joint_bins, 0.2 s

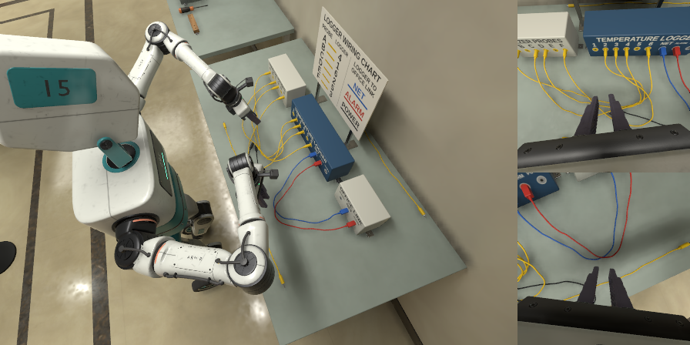R joints 108 33 -106 119 -92 83 117, 419 -138 94, 19 -12 -97, -54 -84 -1, 24. L joints 117 45 -112 117 -100 74 81, 506 201 149, 43 6 -90, 15 -99 1, 24. Torso joints 356. Base. Camera 334 -481 973, 11 46 -88, 94 -34 -7

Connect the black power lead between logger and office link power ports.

123 109 131 141 133 128 180 47 136 161 124 143 134 136 112 47 128 128 128 128
